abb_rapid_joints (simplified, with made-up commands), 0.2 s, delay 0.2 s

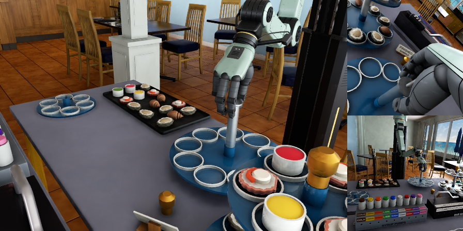R joints -39 15 98 -2 -75 3, 532 384 202, 0 0 -100, 81 59 0, 45, tips 19 24 149, 31 88 150, 8 88 150, -14 49 79. Torso joints 826. Base. Camera 903 1034 517, -27 -86 -43, -96 29 1
MoveAbsJ [-39.0,14.5,97.9,-1.7,-75.2,2.7], v10, fine, tool0;
g_MoveTo 45.2;
Set_thumb [19.5,24.0,148.8];
Set_index [30.9,88.5,149.8];
Set_middle [8.1,88.1,149.9];
Set_ring [-13.5,48.6,79.2];
Set_torso [825.9];
Set_base [0.0,0.0,0.0];

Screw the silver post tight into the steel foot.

MoveAbsJ [-38.9,14.4,96.4,-1.6,-73.7,2.7], v30, fine, tool0;
g_MoveTo 36.1;
Set_thumb [19.6,28.0,148.8];
Set_index [29.9,85.6,149.8];
Set_middle [8.1,83.9,149.9];
Set_ring [-13.6,48.6,79.3];
Set_base [-0.1,0.0,0.0];
